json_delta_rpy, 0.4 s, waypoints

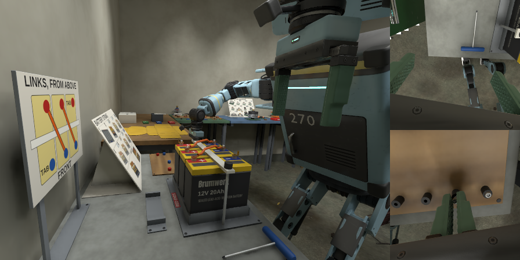R 284 -549 36, 0 -1 -100, -6 -100 1, 7. L 471 176 333, -1 0 -100, -34 -94 0, 110. Base. Camera 751 364 352, -44 -88 -19, -90 44 5

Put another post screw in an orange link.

{"right": {"position": {"x": 57.6, "y": 107.1, "z": 103.2}, "rotation": {"roll": 0.0, "pitch": -0.1, "yaw": 0.3}, "grip": 0.00}, "left": {"position": {"x": -0.3, "y": 0.0, "z": -0.1}}, "base": {"forward": 0.1, "left": 0.0, "turn_left": 0.0}}
